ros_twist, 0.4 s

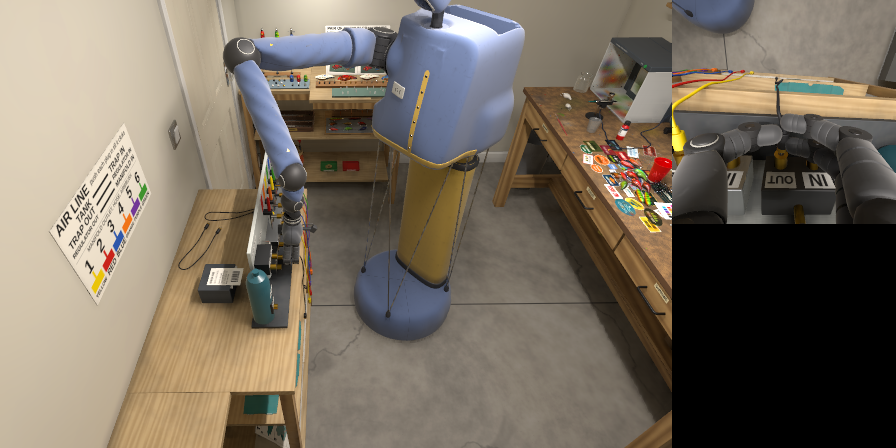R 723 18 920, 8 -1 -100, 63 78 4, 0, tips 0 -14 159, 15 5 162, -15 13 161. Base. Camera 1272 923 2076, -47 -56 -69, -77 64 0

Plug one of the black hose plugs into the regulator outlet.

twist: {linear: {x: 0.003, y: -0.005, z: 0.006}, angular: {x: 0.02, y: 0.02, z: 0.03}}
gripper: {position: 0.000}
thumb: {thumb_x: 0.000, thumb_y: 0.000, thumb_z: 0.000}
index: {index_x: 0.000, index_y: 0.000, index_z: 0.000}
middle: {middle_x: 0.000, middle_y: 0.000, middle_z: 0.000}
cmd_vel: {linear: {x: 0.000, y: 0.000}, angular: {z: 0.000}}
